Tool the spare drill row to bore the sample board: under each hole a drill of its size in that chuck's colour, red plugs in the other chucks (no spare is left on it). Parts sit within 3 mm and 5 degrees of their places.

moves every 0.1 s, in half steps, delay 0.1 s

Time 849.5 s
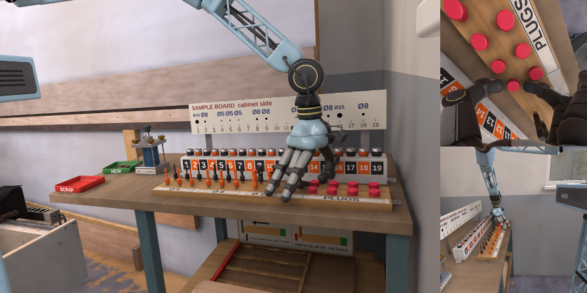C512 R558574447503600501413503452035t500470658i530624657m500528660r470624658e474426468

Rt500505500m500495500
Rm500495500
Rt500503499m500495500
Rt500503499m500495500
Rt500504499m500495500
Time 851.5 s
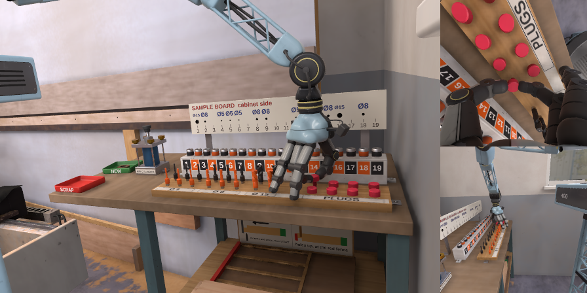C512 R558568447502600501413502451017t500478657i530597675m500518660r470609670e473424468

R472398517500502500500
R458402527500504500500
R445412537500504500500
R434422544
R425436551500504502500
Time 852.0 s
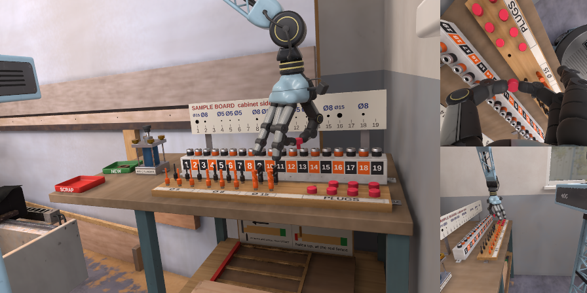C512 R547542454504600502411504454017t500478657i530595676m500518660r470608670e456400472

R418448558e415452535
R413460561498504502500e413460537
R411468563498504502500e415464533
R411478565500504502500
R413486567500504502500
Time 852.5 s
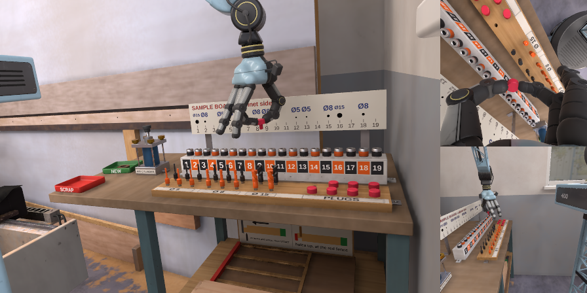C512 R527532468503600502410504457017t500478657i530595676m500518660r470608670e438390479

R412494569500504500500
R412500571500504500500
R414508572500504502500
R418514574500504502500
R422524577500504502500
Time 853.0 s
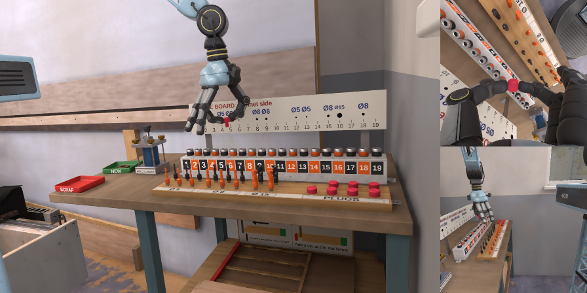C512 R504532486503600502408503460017t500478657i530595676m500518660r470608670e418385485

R427532579500504500500
R439544579
R452556578500502500500
R471558567
R490554549500502500500
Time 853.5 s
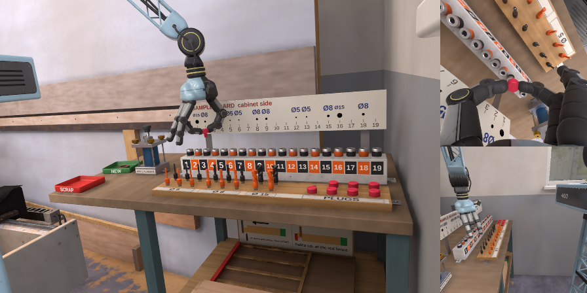C512 R488543507503600501407503463017t500478657i530595676m500518660r470608670e405392494

R498540528
R503526510
R502514502
hold
R500502500
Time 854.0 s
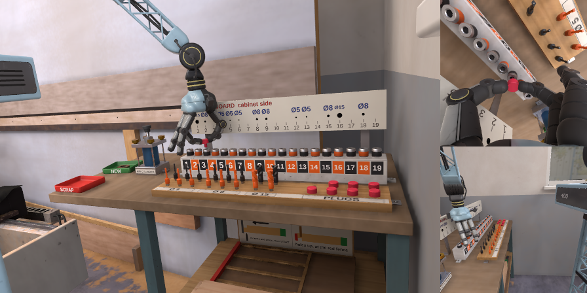C512 R488551512503600501407503464017t500478657i530595676m500518660r470608670e405400498

hold
hold
R500502500
R502504502e499508504
R502508502e499510506
R502510500e501510504
